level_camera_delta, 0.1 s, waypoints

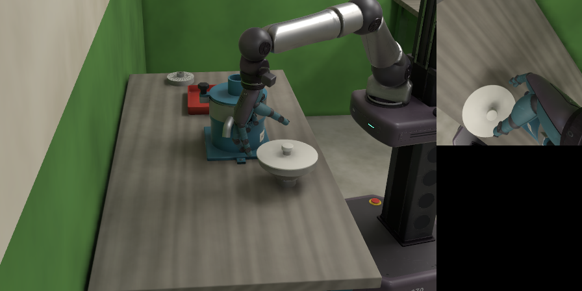R 115 639 1227, 57 81 15, -78 59 -21, 96, tips 15 -12 123, 24 106 124, 7 107 125, -10 40 67, -21 39 61. Base. Camera 784, 0 48 88, 100 0 0

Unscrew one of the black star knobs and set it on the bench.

R499498503500499500491t500513501i500488501m500491500r500500499l500500499 B500500500
